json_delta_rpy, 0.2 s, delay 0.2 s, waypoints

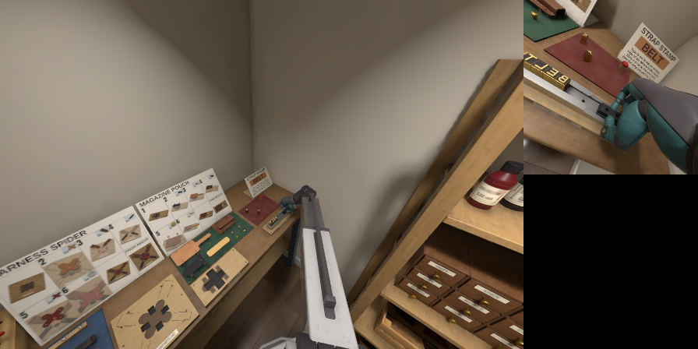R 724 -231 827, -3 4 -100, 89 45 -1, 0, tips 17 34 104, 19 60 105, 7 33 70, -8 28 64, -17 31 56. Base. Camera 38 143 1628, 79 -25 -56, -30 -95 0

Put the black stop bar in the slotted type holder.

{"arm": {"position": {"x": -8.6, "y": 13.3, "z": 2.0}, "rotation": {"roll": -0.3, "pitch": 0.1, "yaw": 0.2}, "thumb": {"thumb_x": 0.0, "thumb_y": -1.0, "thumb_z": 0.0}, "index": {"index_x": 0.0, "index_y": 1.1, "index_z": 0.0}, "middle": {"middle_x": 0.0, "middle_y": 0.1, "middle_z": -0.1}, "ring": {"ring_x": -0.2, "ring_y": 0.2, "ring_z": -1.4}, "little": {"little_x": 0.6, "little_y": 0.0, "little_z": 0.5}}}
